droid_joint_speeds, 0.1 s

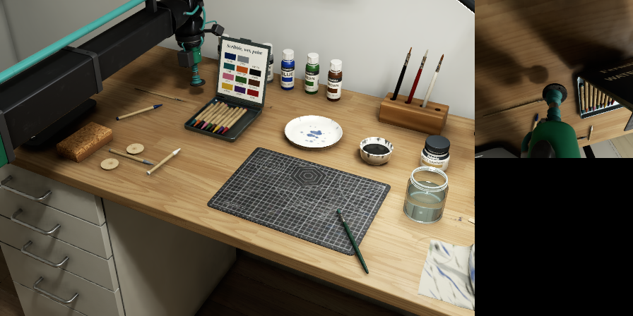R joints -1 89 217 237 -8 -94 1, 968 -16 41, -8 -13 -99, 0 -99 13, 0. Torso joints 497. Camera -134 -759 775, 70 40 -59, 48 -88 -3

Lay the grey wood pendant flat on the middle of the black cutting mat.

[0.02, 0.05, -0.065, -0.065, 0.05, 0.03, -0.02, 1.00, 0.001]
